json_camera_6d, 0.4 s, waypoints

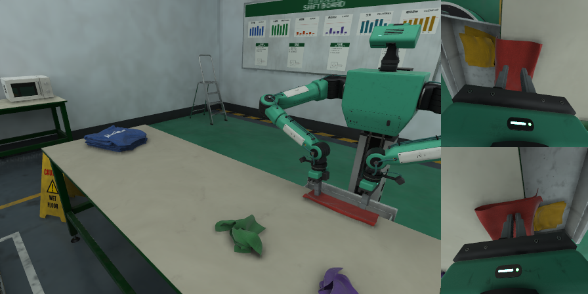R 461 215 1197, 8 95 30, 72 -26 64, 6. L 597 237 1044, 0 93 38, -71 26 -65, 28. Base. Camera 1459, 0 -93 -37
{"right": {"position": [0.461, 0.215, 1.197], "rotation": [-0.691, -0.165, 0.704, 0.719, -0.262, 0.644], "gripper": 0.006}, "left": {"position": [0.597, 0.237, 1.044], "rotation": [0.701, 0.270, -0.660, -0.713, 0.262, -0.650], "gripper": 0.028}, "base": [0.000, 0.000, 0.000]}

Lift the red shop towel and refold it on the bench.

{"right": {"position": [0.461, 0.217, 1.198], "rotation": [-0.684, -0.099, 0.722, 0.718, -0.265, 0.644], "gripper": 0.008}, "left": {"position": [0.540, 0.225, 1.057], "rotation": [0.698, 0.271, -0.663, -0.716, 0.261, -0.648], "gripper": 0.040}, "base": [0.001, 0.000, 0.000]}
